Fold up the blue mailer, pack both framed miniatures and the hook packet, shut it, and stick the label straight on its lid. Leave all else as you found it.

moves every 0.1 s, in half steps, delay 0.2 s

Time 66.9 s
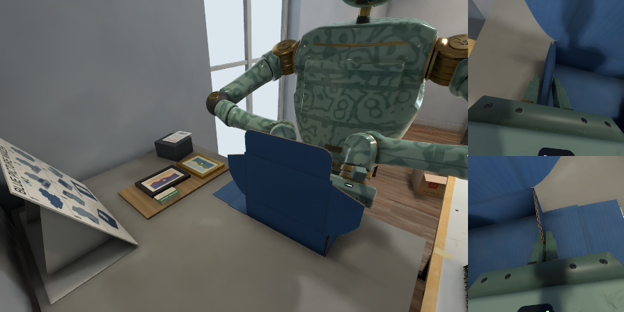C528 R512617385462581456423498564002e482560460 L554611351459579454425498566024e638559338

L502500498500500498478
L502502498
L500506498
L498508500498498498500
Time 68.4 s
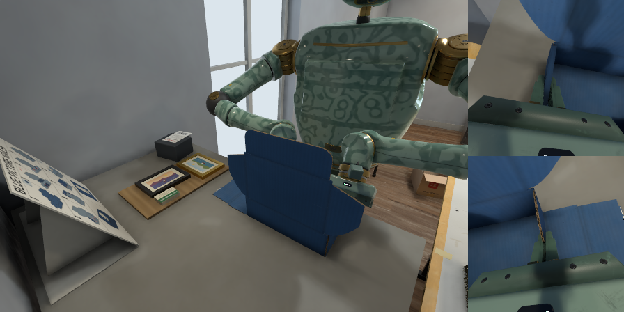C528 R512617385462581456423498564002e483560460 L554611350462579451426506567011e635559338

L502508496488498488500
L502510496492498490500
L502514498494498492500
L502518498
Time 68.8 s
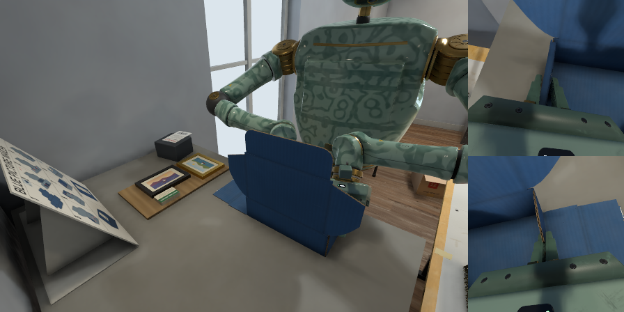C528 R512617385462581456423498564002e483560460 L555613349471577443426519564020e630561339

R498506500502500506528 L502520498498498496510
L502524498498498496507
R498504500 L500516496
R498486500500500502500 L500516496
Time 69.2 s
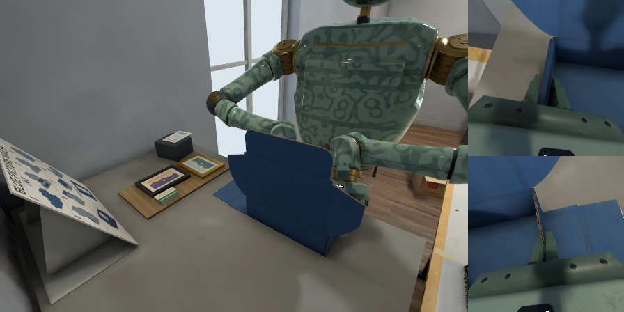C528 R512617385462581457423498564011e483560460 L556614349473577442427523564031e629561340

R500464500498500498500 L500518496
R502442498498496486500
R504434498497492474500 L498514496498500502496
R500436504497490468500 L496500498504500510500
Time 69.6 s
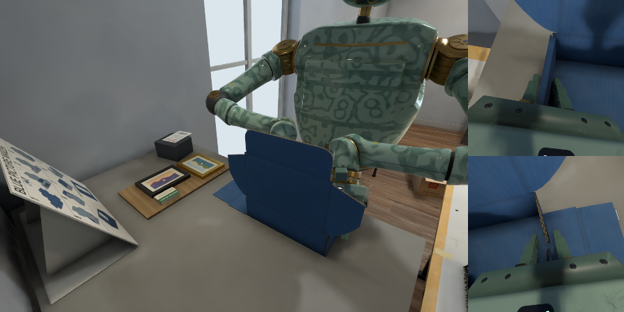C528 R512613386462581457423498564030e482558460 L556615349474577442427524564028e628562340

R494446510497488466493 L494486498508498516496
R485458522497488464500 L494484498513498522500
R475470539497488464491 L496490502515500524490
R467480549495488466500 L498498504513500518492
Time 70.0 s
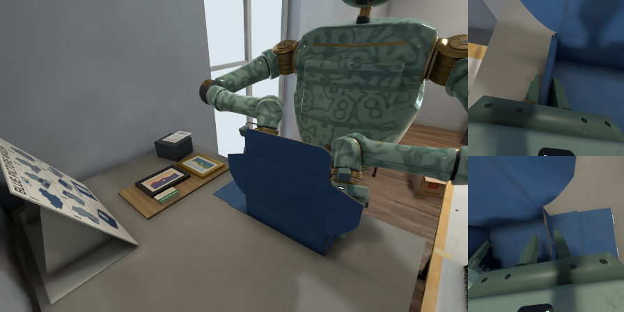C528 R512600387484587453420516558026e476550469 L555614349471579446425517565022e630561339

R461486551495488466493 L498500502508500512494
R459492551497488464500 L498500502502500506494
R457494549497490464500 L500500500500500502495
R455500547495492464500 L500500500500500500495
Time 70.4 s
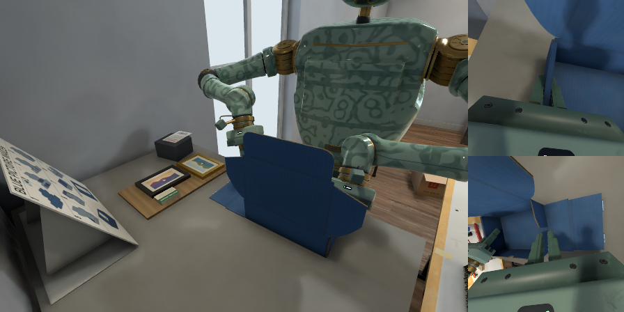C528 R505595396511586450422539550009e473543491 L554613350460579453424500565010e637560338

R455508545493494464500 L500500500498500498495
R455512541493496466500 L500500502496500496500e488496498
R453514541493498466491 L500500502494500494500
R453516541493496464500 L500500500
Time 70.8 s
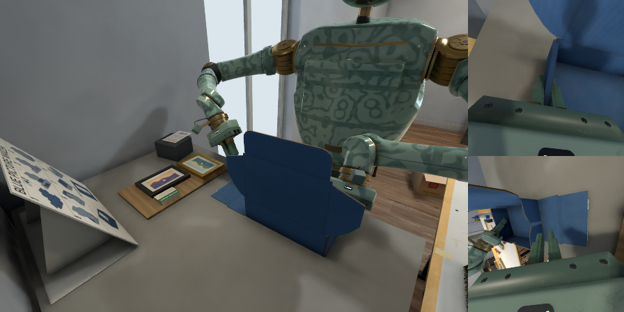C528 R496595407537578449433560543009e475540507 L554613350460579454424500565009e637560338

R455516539493496466500
R465510531493496472500
R477506523495498480500 L502502500496500496500
R488504512500498490500
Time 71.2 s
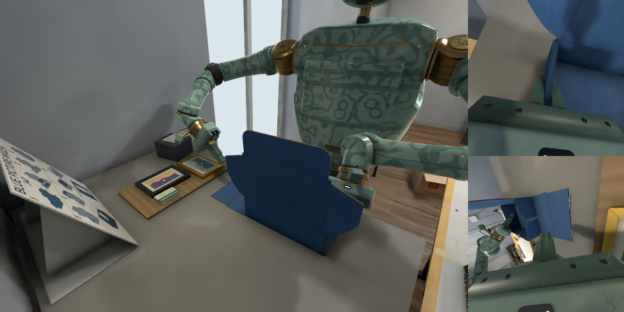C528 R485598416557563446450578538000e477542511 L554613350461579453424502565009e636559338

hold
R500500500500500500500
hold
hold
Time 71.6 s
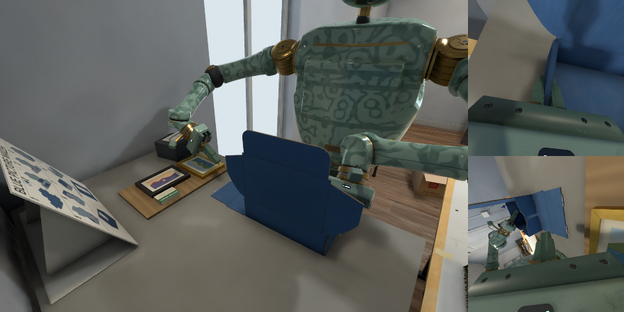C528 R481599419563556446457583536000e477543510 L554613350461579453424502565009e636560338

R494506494 L504504496504500508500
R488514488 L508504494515500520500
R488514484 L508502494521500525500
R488514484 L508502494521500525500
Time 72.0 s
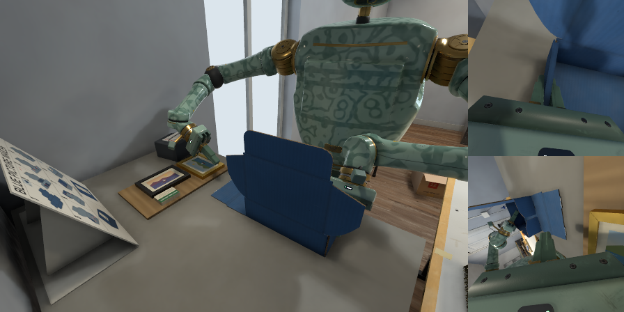C528 R480600418563556446458583536000e477544509 L554613350458579455424496565009e637560338

R486514486500498500500 L504502496512500516500
R488514486
R507514478 L500502500
R531512469
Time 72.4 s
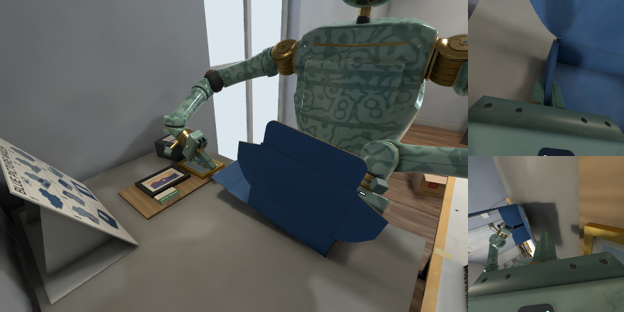C528 R477603415564555447457583536000e476547504 L555613349447577465426478563009e649558337

R541510465
R539508467
R529490475 L498502502494500494500
R522472483498504502500 L496500504486500484500
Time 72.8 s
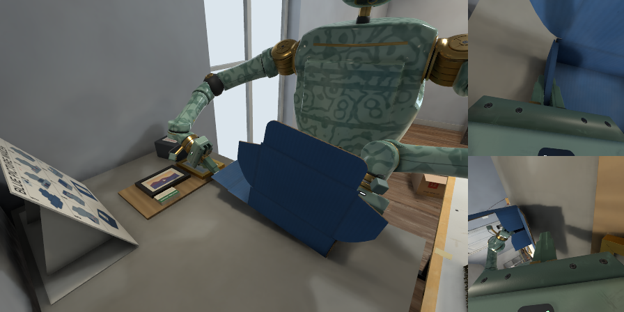C528 R484606408564556447457583536000e476550500 L555613349447577465426478563009e649558337

R520472485496510504500 L494500504483500480500e452502501
R523478481492516506520 L494500504481500481500
R523490481490518508500 L496500504483500482500
R523498481490516506539 L496500504488500486500
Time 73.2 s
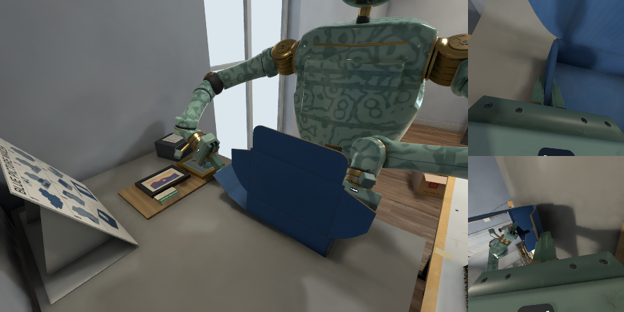C528 R488602404561556444457583536000e476549501 L555613350454579458424490565009e642559337

R525496479494510504500 L498500504494500492500
R531492475496506502521 L500502500
R535492471498504502500 L500502500496500496500
R535494471498504502506 L502502500
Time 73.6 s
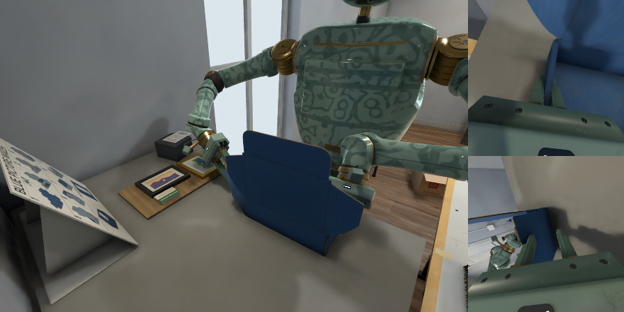C528 R494600399551555434457583536056e477548504 L554613350461579453424502565009e636560338

R537498471498504502500
R537502471498502502500
R539504469498502502500
R537506469498504502500
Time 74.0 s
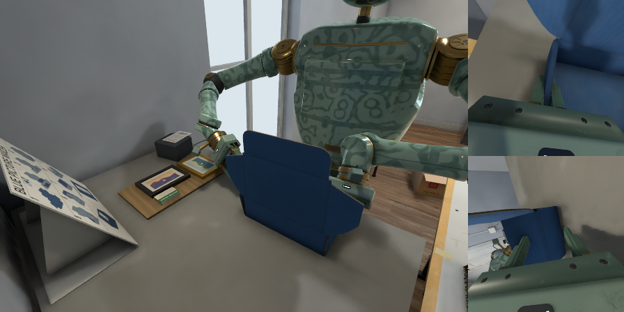C528 R502599392548554431457583536069e476550501 L554613350461579453424502565009e636560338

R537508469498504502500
R535510471498504502497
R529508477500502502500
R522508485504500506496
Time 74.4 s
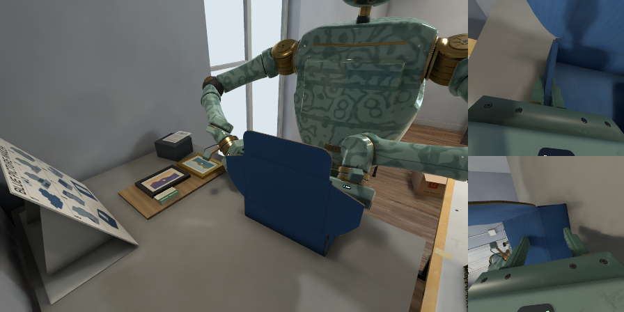C528 R510601386545554429457583536068e476552495 L554613350461579453424502565009e636560338

R514510492508502516500
R508510496513506524496
R508510496513510528500e495490472
R508510496513510528496
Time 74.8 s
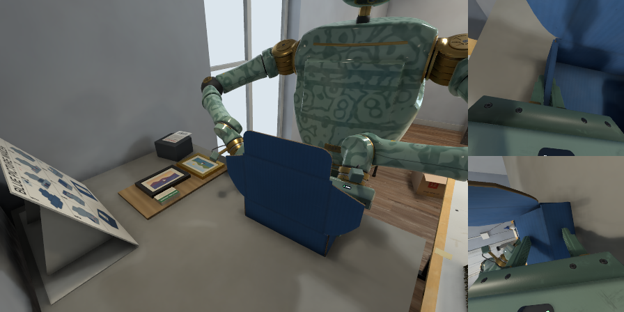C528 R514603383538561430451577540060e475552490 L554613350461579453424502565010e636560338

R506510496513508528500
R504510496513508530494
R504512498513508530500
R504510496511506528500
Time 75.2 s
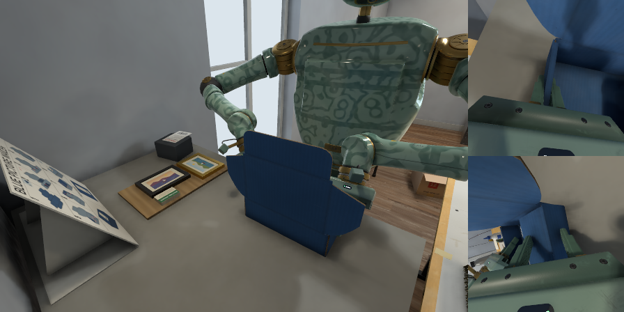C528 R514604382521572434440562550056e475551484 L554613350461579453424502565010e636560338

R504512496513504528497
R502512498513504530500
R504512496513502530500
R502512498515502528497
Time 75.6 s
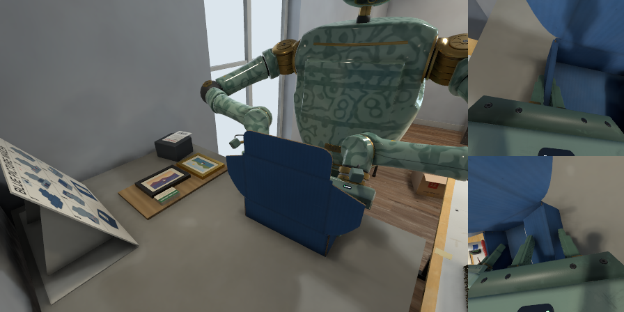C528 R514606382496581442430539559048e476553475 L554613350461579452424502565010e636560338

R500514498515502528500
R500514498515500528497e514502446
R500514500513500528500
R498516500511500526491
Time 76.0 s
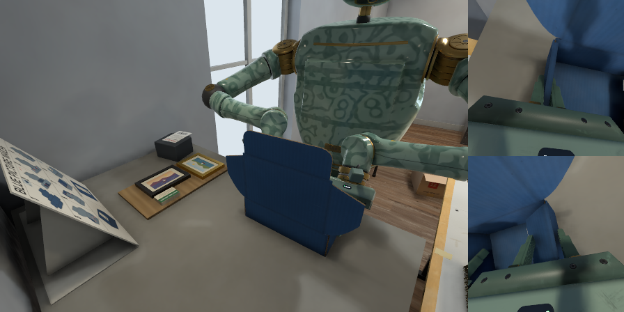C528 R515608382476584451424516564044e479554464 L554613350461579452424502565010e636560338

R496524502503500518500
R498532502494500510496
R496528506494500504500
R494518506498500500490
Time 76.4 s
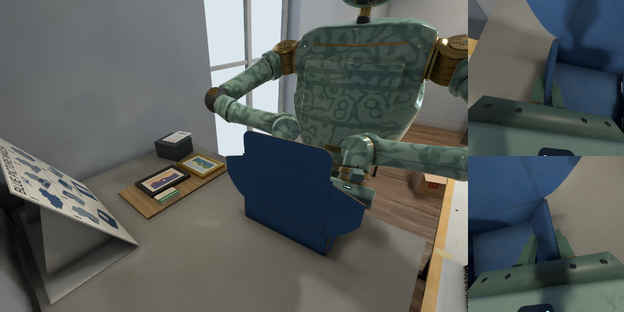C528 R514610383461580454423500564035e482555456 L554613350461579452424502565010e636560338

R490508510500500500490
R490504512502500500490
R488502512502502500490
R488502510504502502490 L500500498
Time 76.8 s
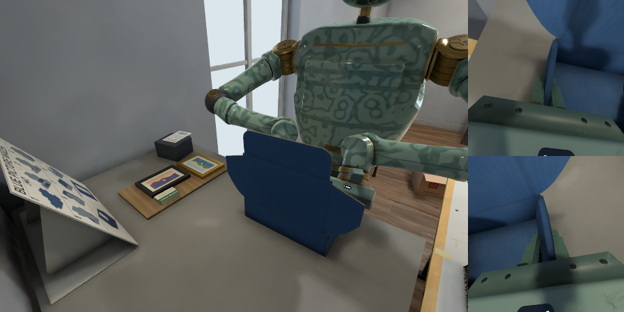C528 R513612384461578451423501564025e482557459 L554613350461579453424502565010e636560338

R490502506504502504490
hold
R494504504506500504490
R494504504506500504491
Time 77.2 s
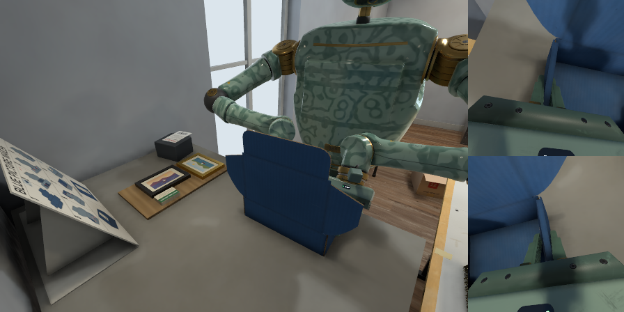C528 R512612385462578451423503564019e481557461 L554613351461579453424502566010e636560338

R494506504506502504491
R494506504504502504492
R496506504504500502492
R496506502504500502493
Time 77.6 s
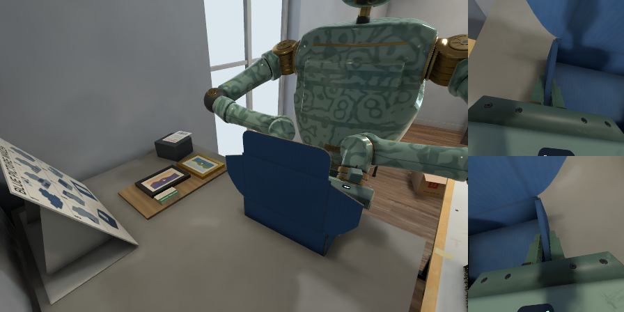C528 R511612385461578451423502564015e481557461 L554613351461579453424502565010e636560338

R496506502504500502493
R498506502504502502494
R500506502504502502495
R500506502504500502495
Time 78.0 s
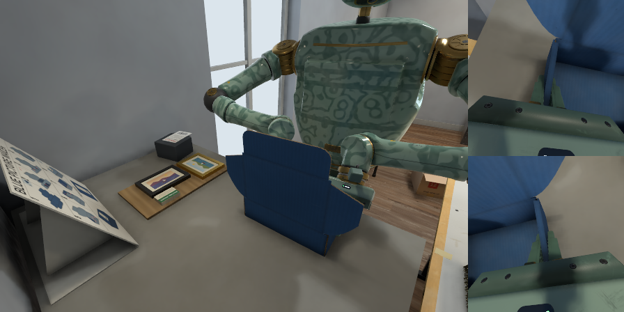C528 R511612385461578451423502564009e480557461 L554613350461579453424502565010e636560338

R500506500502500500500
hold
hold
R496510504506502504500
R494514506508502508500
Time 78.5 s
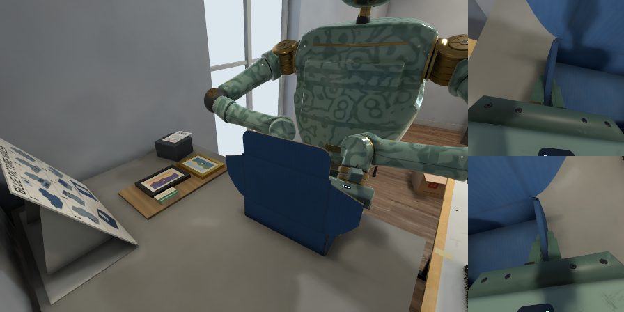C528 R511612385460578452423500564009e481557461 L554613350461579453424502565010e636560338

R494516506512502512500e509500478
R492516508516502516510
R492516508519502517503
R492510502515504518500
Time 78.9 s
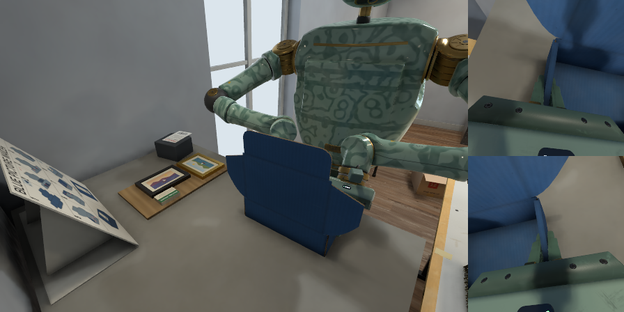C528 R511612385459578453423498563009e481556459 L554613350461579453424502565010e636560338

R492508504512504516500
R494510504512502514504
R494514502510502512500
R496516502508502510500
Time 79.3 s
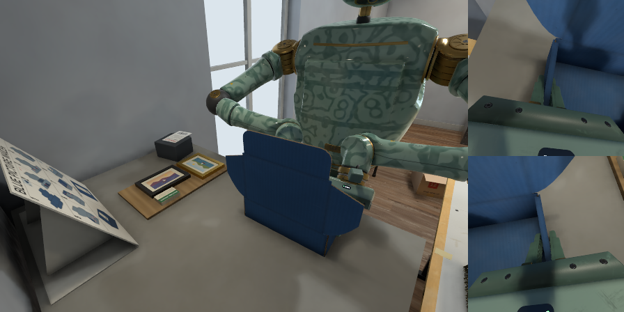C528 R511613386451578460424484563016e484557454 L554613350461579453424502565010e636560338

R496516502 L502502498500500500500
R496520502504502504507 L502502498500500502516
R496520502 L506504496496500496500
R496518500 L506508494492500490500
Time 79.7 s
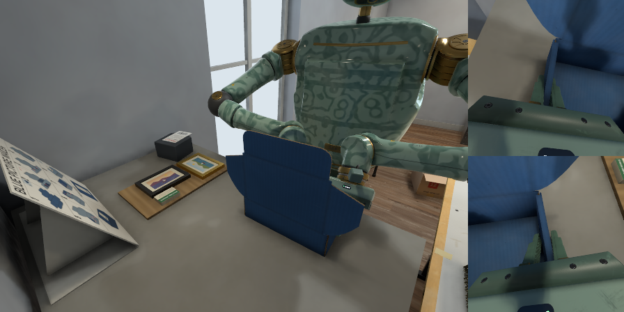C528 R510614386447577463425478562021e485558452 L554613350460579453424501565009e636560338

R496520500 L502512496494500492500
R496522500 L500516498
L500516498
hold
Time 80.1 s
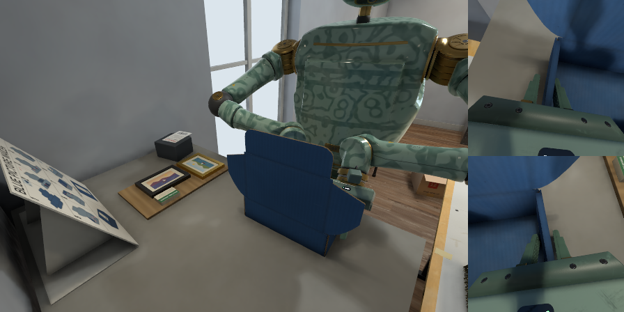C528 R510615386447578465425477561028e485558452 L555614350464579450424506565026e635561339

hold
hold
R494500498488502496517 L496496494492500496520e482498501
R494482498482502489500 L494482492488498492500
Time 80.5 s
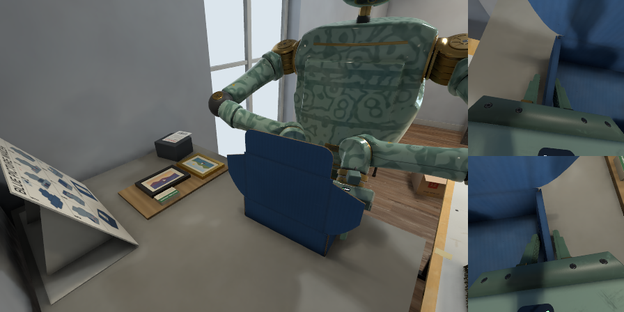C528 R510616386448578466425477561028e485558452 L555615350464580451424506565026e635561339

R494472498480502489500 L490472494494498500500
R502466498484502488500 L492466504504498510500
R506448496486500488500e484472516 L496452506508498514500
R504430498490500488500 L496436504510500514500
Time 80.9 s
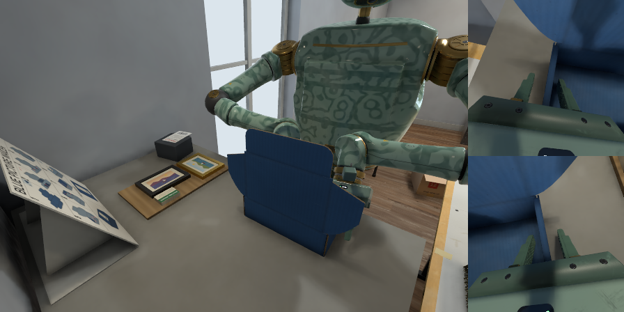C528 R510613386454579459424489564045e482557457 L554612349467579448424511564046e632560338

R490420510496500492500 L502424498
R477424527502500494500 L510422494504502502492e513452480
R457452549510500492500 L514444494506514500500
R440486568516502488497 L516474494510528498491
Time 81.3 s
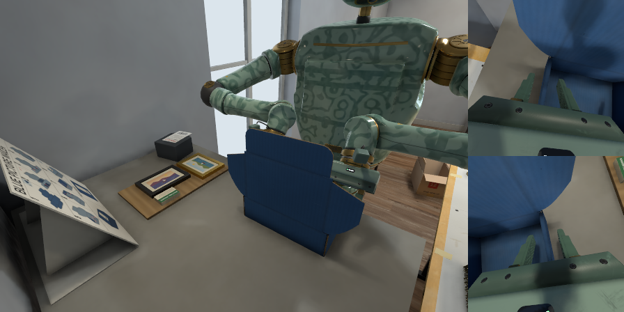C528 R510598386461579453423500564045e478549461 L554598349461579453424500564046e636554335

R432502576518502485500 L520488491512532496500
R430506578518502485500 L522490489512532496492
R430506578516502488500 L526492489512534496500
R430506578516502488500 L528494487514534496492
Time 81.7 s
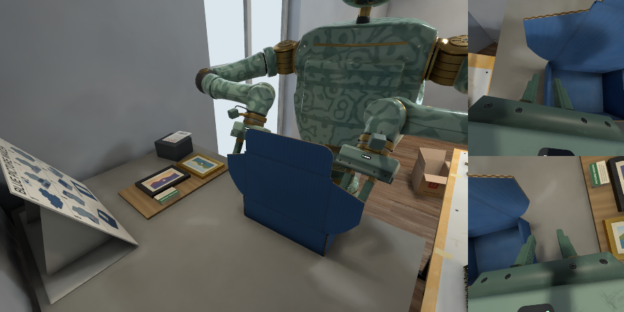C528 R498592400468586461424501565042e472541479 L557590348455582466436497577029e646546333

R430506580518502485500 L528496487514534496500
R432506578516502486497 L528496487512534496495
R430504578516502488500 L526492487512534496500
R430504578518500487500 L524490487512534496500
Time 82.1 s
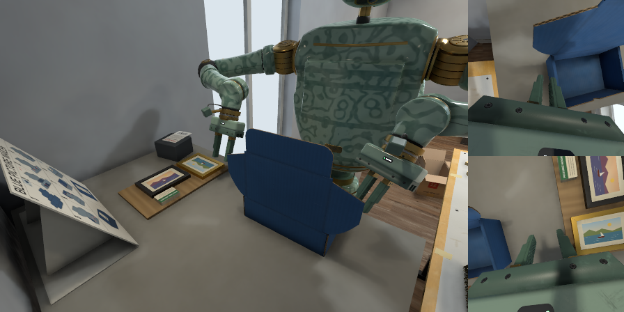C528 R484594415476593471424501565042e473536501 L562589346451586483454491589013e660542333

R432504578518500485500 L520486485510534496500
R432504576516502486500 L514484484506532494504
R430504578516502488500 L509480480498532492500
R432506578516502488497 L505474478492534492506
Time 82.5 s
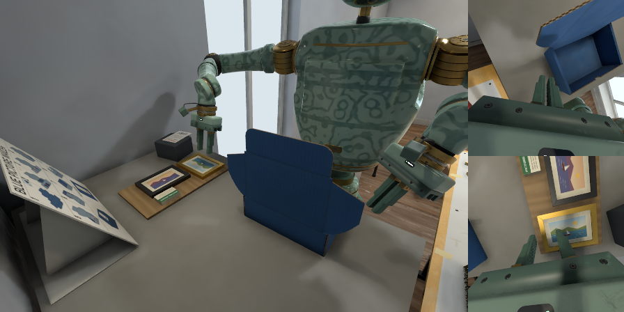C528 R467595434487598484425501566039e477531515 L568586342452588506481484597006e667539335

R436516574516502488500 L499470476490534490500
R444526566516500490500 L495470476490534490507
R465538539510500494500 L493468474492532490500
R488544512 L495468474492532490506
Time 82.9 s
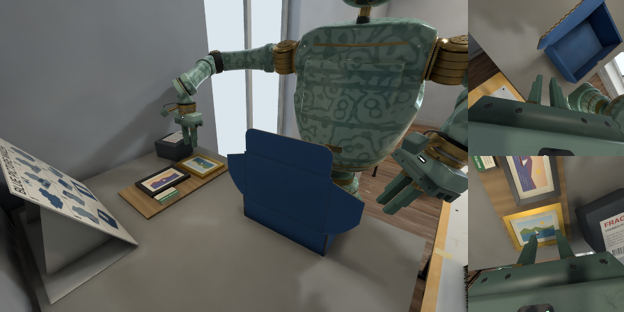C528 R451597451497600496426501567036e479530520 L569581337460591513505488599016e663536333

R500530502 L495468472490534490500
L495468472490532490507
R502500500 L495466474490532490500
L493468474490532492506
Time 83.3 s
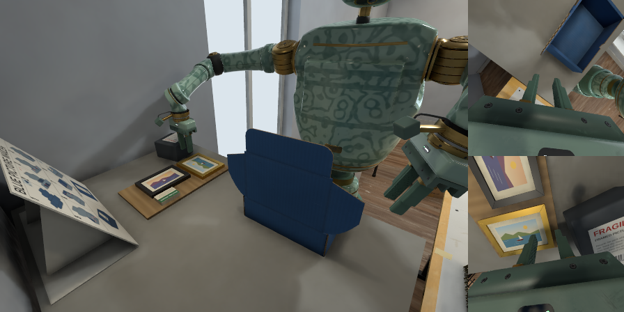C528 R447605456501600500426501567036e479531519 L568574331471594515530494595029e655532331

L493468474490532492500
L495468474490532490504
L495474478492526492500
L498482484494516496500
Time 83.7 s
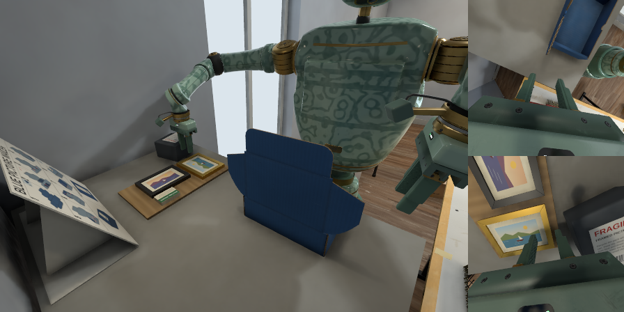C528 R447605456500600500426500567036e479531519 L566567325481597514553498585042e647527330

L500490492496508498500
hold
hold
hold
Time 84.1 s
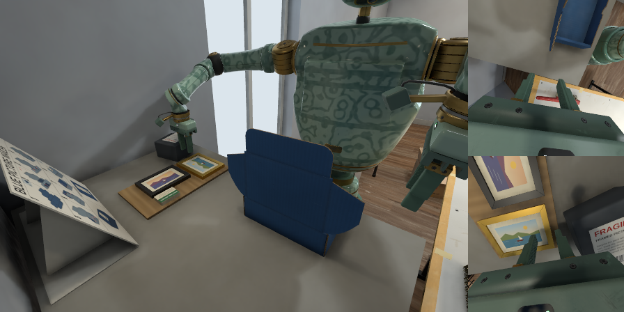C528 R447605456500600500426500567036e479531519 L566562321486598512564500577046e642524330

hold
hold
R500498500
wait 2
R502498502
hold
R500510502
R498530502
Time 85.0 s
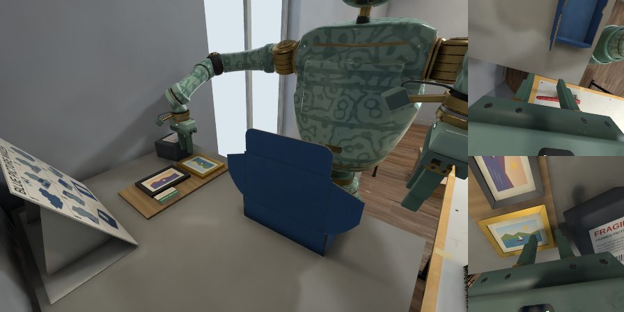C528 R447605456500600500426500567036e479531519 L566562321486598512564500577046e642524330

R498540502
R498540504
R500534504
R502524502
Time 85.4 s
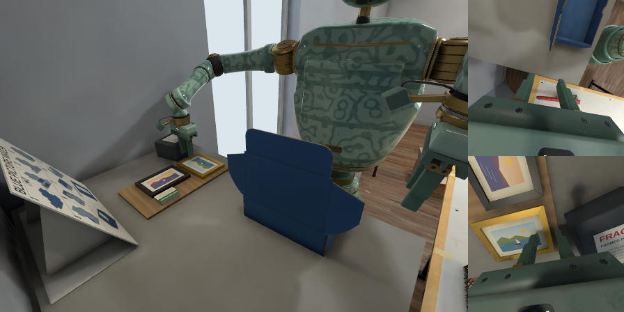C528 R446610456500600500426500567036e478533518 L566562321486598512564500577046e642524330

R500512502
hold
hold
R500506502500500500464
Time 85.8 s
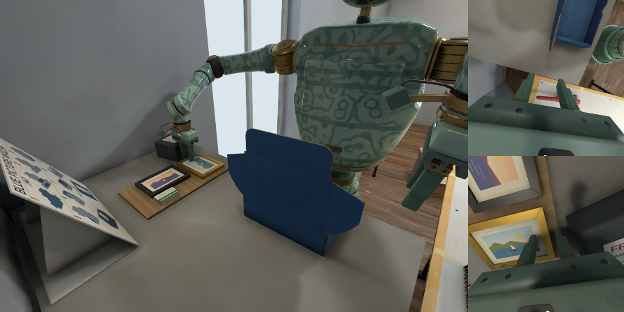C528 R446615457500600500426500567036e478534517 L566562321486598512564500577046e642524330

Re498492498
hold
hold
hold
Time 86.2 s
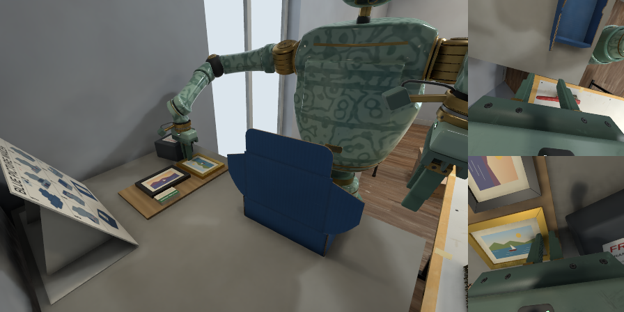C528 R446615457500600499426501567013e478533517 L566562321486598512564500577046e642524330

hold
R500496500
R502480498
R508456494
R520436487
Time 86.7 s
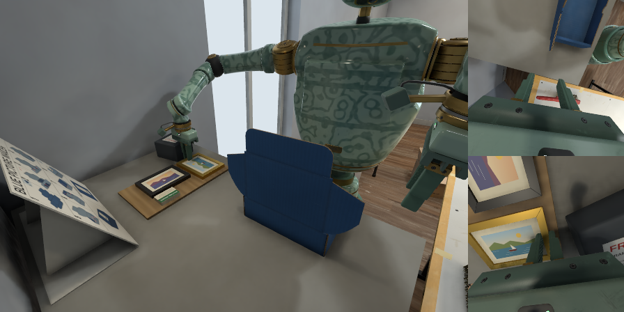C528 R446614457500600500426500567013e478533517 L566563321487598512564500577046e642524330

R531422473500498500500
R543422461
R554442446
R564466432500498498500
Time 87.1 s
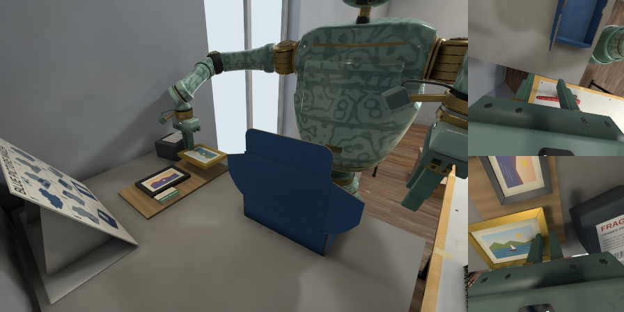C528 R450602453499600500425500566013e479530519 L566562321486598512564500577046e642524330

R566484424
R568494422500498498500
R570498420500496498500
R570498422
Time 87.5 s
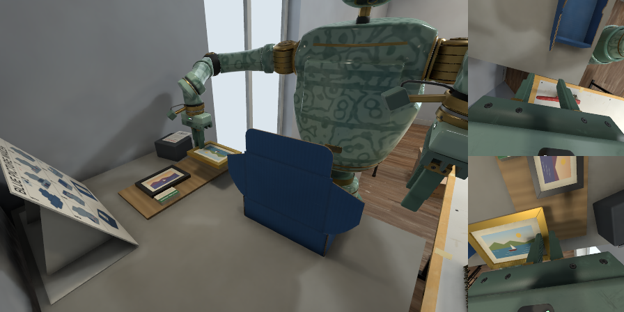C528 R463594439500600500425500566013e475531511 L566562321487598512564500577046e642524330

R570498424498498500500
R572498428
R576498430
R578498432
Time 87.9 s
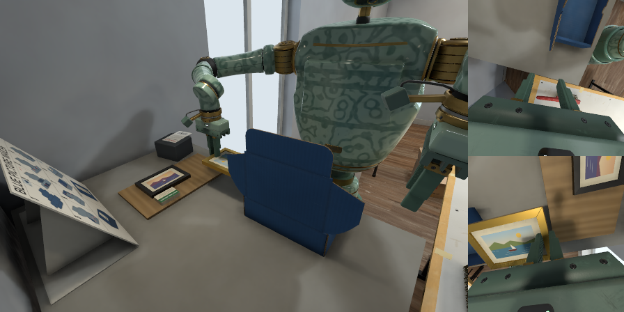C528 R481594420499600500423499564013e471533494 L566562321487598512564500577046e642524330

R580498434
R580498436
R580498434
R580498434
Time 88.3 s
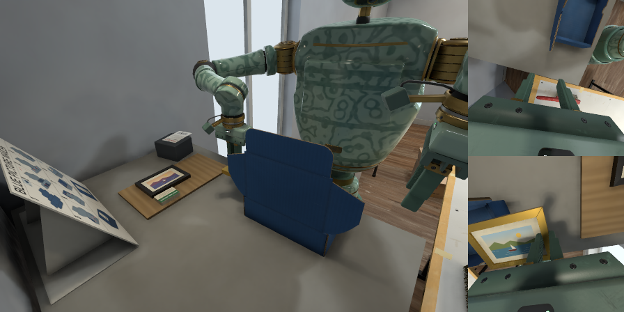C528 R498594405499600500423499564013e471534475 L566562321487598512564500577046e642524330

R576500434
R572500432
R548504439
R523510453
